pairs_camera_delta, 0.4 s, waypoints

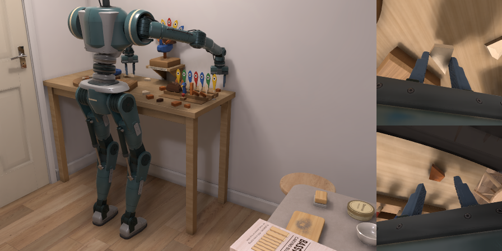R 196 -258 2338, 0 93 36, 100 2 -5, 53. L -402 -365 2541, 0 93 36, 94 -12 31, 37. Base. Camera 643, 0 -93 -36

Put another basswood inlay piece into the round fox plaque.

R: position x=+0 y=+0 z=+0 | L: position x=-108 y=-15 z=-15 rotation rx=-0.1 ry=+24.6 rz=+9.3 grip=-3 | base forward=+0 left=+0 turn_left=+0.0
